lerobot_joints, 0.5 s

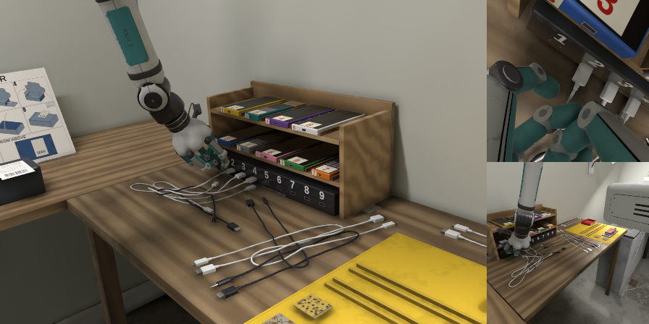R joints -29 64 96 57 -17 70, 640 250 40, 53 1 -85, -15 -98 -11, 29, tips 0 -26 138, -21 7 90, 16 22 147, 14 4 115, 11 -7 116. Torso joints 838. Base. Camera 159 -779 459, 45 82 -34, 86 -50 -7
{"j1.pos": -28.7, "j2.pos": 64.1, "j3.pos": 96.1, "j4.pos": 56.9, "j5.pos": -16.8, "j6.pos": 69.8, "grip.pos": 18, "thumb_x.pos": 0.0, "thumb_y.pos": -25.7, "thumb_z.pos": 138.5, "index_x.pos": -20.6, "index_y.pos": 7.3, "index_z.pos": 90.4, "middle_x.pos": 15.8, "middle_y.pos": 21.9, "middle_z.pos": 146.7, "ring_x.pos": 13.7, "ring_y.pos": 3.9, "ring_z.pos": 115.4, "little_x.pos": 10.7, "little_y.pos": -7.2, "little_z.pos": 115.6, "t1.pos": 837.8, "forward.pos": 0.0, "left.pos": 0.0, "turn_left.pos": 0.0}

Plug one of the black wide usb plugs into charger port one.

{"j1.pos": -28.8, "j2.pos": 58.1, "j3.pos": 107.9, "j4.pos": 41.9, "j5.pos": -18.1, "j6.pos": 86.2, "grip.pos": 18, "thumb_x.pos": 0.0, "thumb_y.pos": -25.5, "thumb_z.pos": 138.3, "index_x.pos": -20.1, "index_y.pos": 6.7, "index_z.pos": 92.5, "middle_x.pos": 15.7, "middle_y.pos": 21.5, "middle_z.pos": 146.5, "ring_x.pos": 10.7, "ring_y.pos": -10.9, "ring_z.pos": 101.7, "little_x.pos": 16.7, "little_y.pos": 5.7, "little_z.pos": 99.0, "t1.pos": 837.8, "forward.pos": 0.2, "left.pos": 0.0, "turn_left.pos": 0.0}
